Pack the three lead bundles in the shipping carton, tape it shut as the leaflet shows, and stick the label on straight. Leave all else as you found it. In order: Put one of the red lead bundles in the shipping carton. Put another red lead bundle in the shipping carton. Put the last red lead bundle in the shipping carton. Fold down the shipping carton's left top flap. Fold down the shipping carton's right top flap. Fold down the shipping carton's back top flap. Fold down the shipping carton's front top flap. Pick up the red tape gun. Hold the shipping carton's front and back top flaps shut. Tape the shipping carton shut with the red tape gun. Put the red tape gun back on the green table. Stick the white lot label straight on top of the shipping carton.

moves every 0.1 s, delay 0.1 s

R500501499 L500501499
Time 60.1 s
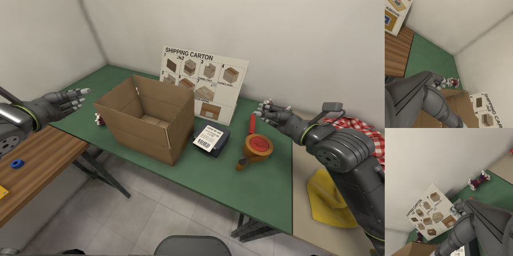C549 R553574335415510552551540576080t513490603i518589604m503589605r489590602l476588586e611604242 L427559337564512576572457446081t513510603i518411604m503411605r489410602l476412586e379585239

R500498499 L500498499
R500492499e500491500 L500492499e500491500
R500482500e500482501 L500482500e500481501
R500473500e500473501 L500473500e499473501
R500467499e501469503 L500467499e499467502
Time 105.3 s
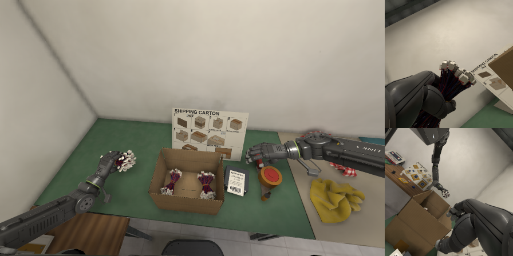C549 R562626319456590504411456509051t512508604i518571606m503571605r490572602l477573592e627556263 L425640335540555573484583447005t512470602i517453603m503451604r490447602l477444591e380585242

L518444495518530487500t500492498i500504499m500503499r500501500
L525449491517531489500i500504499m500503499l499504500
L532454487516532490500t499493499i500503500m500502500l499504499
L538459483515532492500t499496500i500502500m500500501l499505499
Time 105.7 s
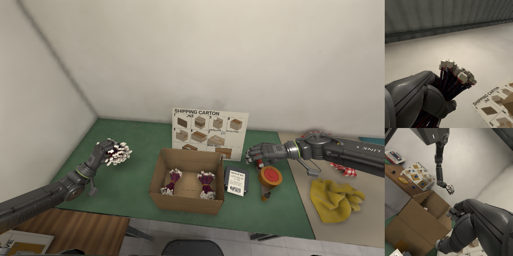C549 R562626319456590504411456509051t512508604i518571606m503571605r490572602l477573592e627556263 L430623334565536567482593467004t513470602i517454603m503454603r490448601l477446591e379582246

L544465479514533494500t499497500i501501500l499502500
L549471475513534496500t499499500i501500500m500498501l499500500
L554477472512535498500t499499500i501498501m500498501r500499500l499501500
L557482470512535501500t499501500i500497501m500498501l499501500
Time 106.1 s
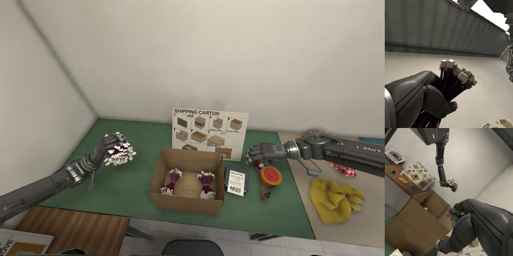C549 R562626319456590504411456509051t512508604i518571606m503571605r490572602l477573592e627556263 L446610327589521541481598491008t513473604i518453604m503453604r490448601l477446591e381584252

L560489469511534505500l499500500
L562496468510533509500t500501500m500498500r500499501
L562503468510532513500e516510532
L562510469509531517500t500501500i500499500e518508535
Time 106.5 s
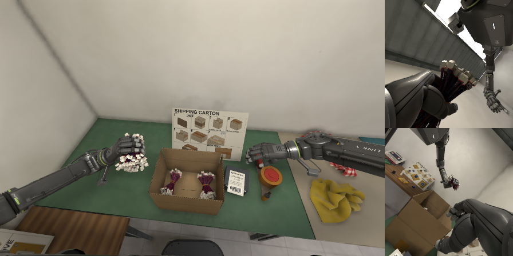C549 R562626319456590504411456509051t512508604i518571606m503571605r490572602l477573592e626556263 L462606317597521513478597508012t512476604i517450605m503452605r490447602l477446591e384588258

L560516472509528521500t500498500i500501500r500501500
L558520476508525525500t501495499i500503499m500501500
L552525483508520529500t501493499i500504499r500502499
L547528489508516531500
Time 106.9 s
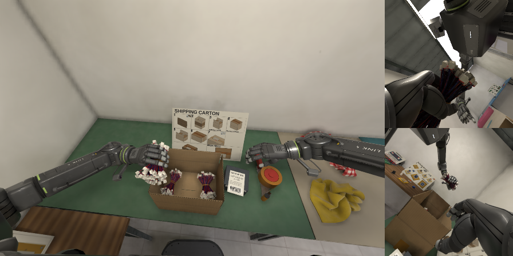C549 R562626319456590504411456509051t512508604i518571606m503571605r490572602l477573592e626556263 L481610307591540486465590526012t513476604i517451605m503451605r490447602l477446591e390591269

L540530498507510533500t500496499m500501500r500501500
L533529505507506535500t499499500i500501500
L524527515507500536500t499500500i500500501r500499500
L517524522507496535500t499501500i500499500m500499500r499500500
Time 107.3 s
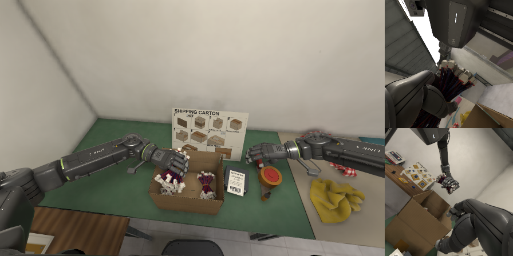C549 R562626319456590504411456509051t512508604i518571606m503571605r490572602l477573592e626556263 L496622306565572478438568540009t513474604i517452605m503452605r490449602l477445591e398588284

L510520527506492533500t499501500i500499500
L505516529506490530500
L502513527505490526500r501500500
L500510523505491521500t500499500
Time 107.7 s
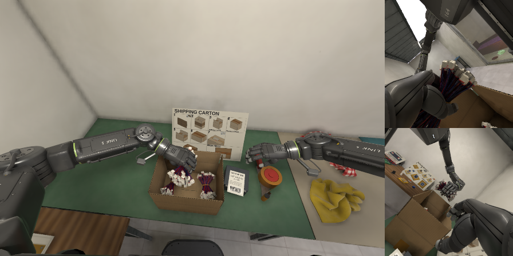C549 R562626319456590504411456509051t512508604i518571606m503571605r490572602l477573592e626556263 L498628313540590485418543539012t513476604i517451605m503451605r489448602l477446591e402582292

L500507516503494514500t500498500
Lt500497500i500501500
hold
Lt500499500
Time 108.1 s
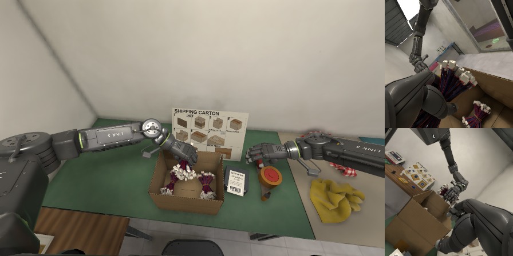C549 R562626319456590504411456509051t512508604i518571606m503571605r490572602l477573592e626556262 L498631319523597491409525533012t513476604i517451605m503451605r490448602l477446591e406576297

hold
Lt499500500
L500506498502500503500i500499500
L500516497503500508500
L501528495505500513500
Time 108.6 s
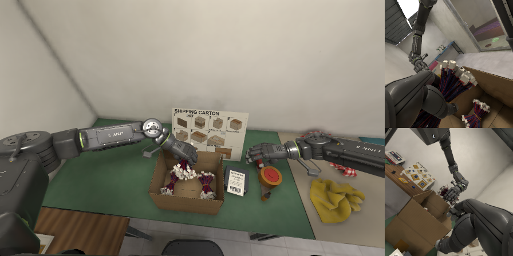C549 R562626319456590504411456509051t512508604i518571606m503571605r490572602l477573592e626556262 L498632320521597492408523533013t512476605i517450605m503451605r490448602l477446591e406576298

L501537494506500517500
L502542494507500519500i500501500
L502545494508500521500m500500501
L502546494508500522500
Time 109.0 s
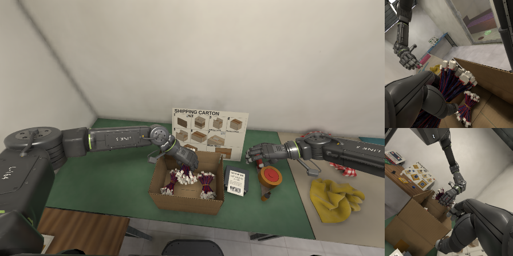C549 R562626319456590504411456509051t512508604i518571606m503571605r490572602l477573592e626556262 L498644318504600498406504534014t512477605i517450605m503451605r490448602l477446591e413575302

L501547494508500522500e536499518
L501547494508500521500t501500500
L501548494508500520500
L501547494507500518500
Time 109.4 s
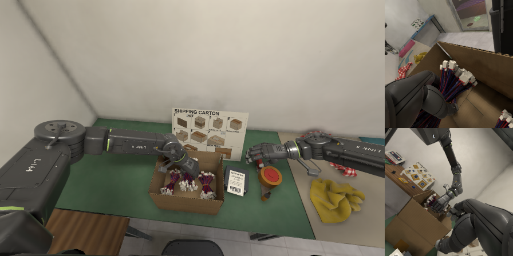C549 R562626319456590504411456509051t512508604i518571606m503571605r490572602l477573592e626556262 L497659317480598506408479533014t513477605i517450605m503451606r490448602l477446591e425576307

L501545494505501514500t500499500
L500541495504501509500
L500535496
L499530496502500502500
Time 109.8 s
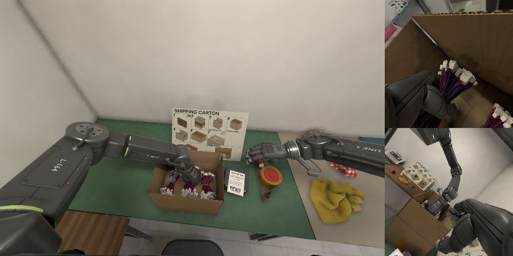C549 R562626319456590504411456509051t512508604i518571606m503571605r490572602l477573592e626556262 L497672316465593512413463532014t513477605i517450605m503451606r490448602l477446591e434582307

L499524497
L499518497
L499511498
hold
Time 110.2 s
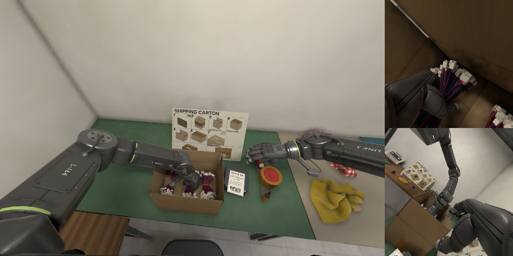C549 R562626319456590504411456509051t512508604i518571606m503571605r490572602l477573592e626556262 L497680315464593513413462532014t513477605i517450605m503451606r490448602l477446591e436587306

hold
hold
hold
L500501499
L500503499
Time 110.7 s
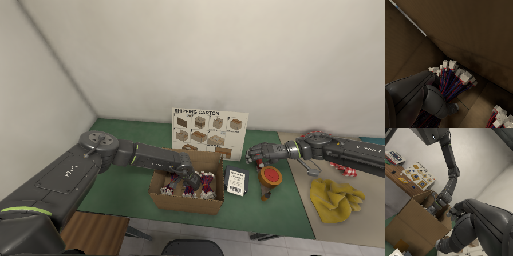C549 R562626319456590504411456509051t512508604i518571606m503571605r490572602l477573592e626556262 L497681316464593513413462531014t513477605i517450605m503451606r490448602l477446591e436587306

L500505499
L500507499
L499508499
L499508499
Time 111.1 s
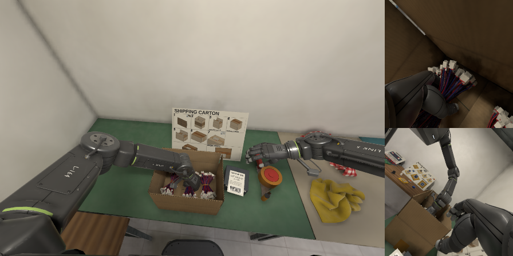C549 R562626319456590504411456509051t512508604i518571606m503571605r490572602l477573592e626556262 L497682316464593513413462532014t513477605i517450605m503451606r490448602l477446591e436588305

L499508499
L500508499
L500508499
L500508499
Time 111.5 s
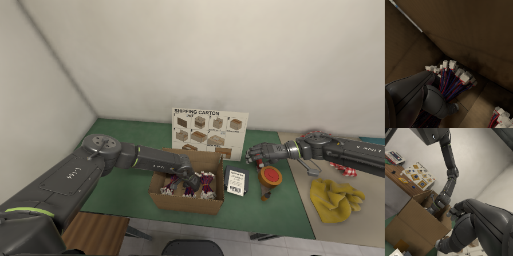C549 R562626319456590504411456509051t512508604i518571606m503571605r490572602l477573592e626556262 L497685316464593513413462531014t513477605i517450605m503451606r490448602l477446591e437589305

L500508499
L499508499
L499508499e505502500
L499508499
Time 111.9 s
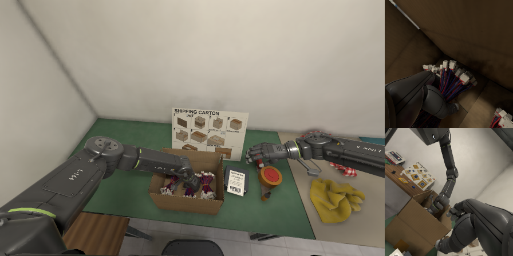C549 R562626319456590504411456509051t512508604i518571606m503571605r490572602l477573592e626556262 L497687315464593513413462532014t513477605i517450605m503451606r490448602l477446591e438591304

L499508499
L500507499
L500507499
L500508499
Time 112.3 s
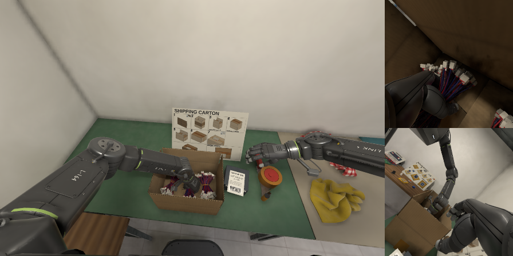C549 R562626319456590504411456509051t512508604i518571606m503571605r490572602l477573592e626556262 L497689315464593513413462532014t513477605i517450605m503451606r490448602l477446591e439592304

L500508499
L500507499
L499506500500500500500e500509494
L499506500e498510493
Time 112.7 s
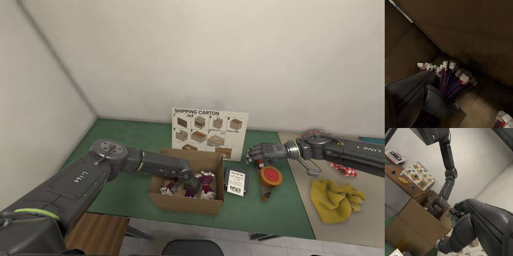C549 R562626319456590504411456509051t512508604i518571606m503571605r490572602l477573592e626556262 L497692315464593513413462532014t513477605i517450605m503451606r490448602l477446591e441593303

L499505499e498510493
L499504499
hold
hold
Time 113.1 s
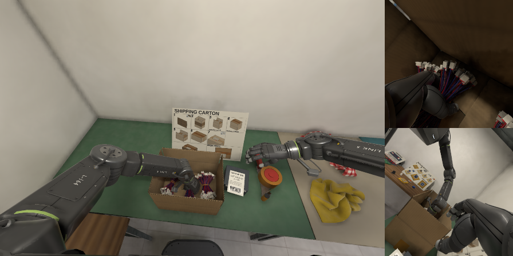C549 R562626319456590504411456509051t512508604i518571606m503571605r490572602l477573592e626556262 L497693315464593513413462532014t513477605i517450605m503451606r490448602l477446591e440596301

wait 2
Rt500495500i500506499m500502500
Rt500483498i500519495m500513498r500507499l499503499
Rt500471493i500529491m500524495r500520496l499510496
Rt500469487i499528488m500532489r500530491l498523487
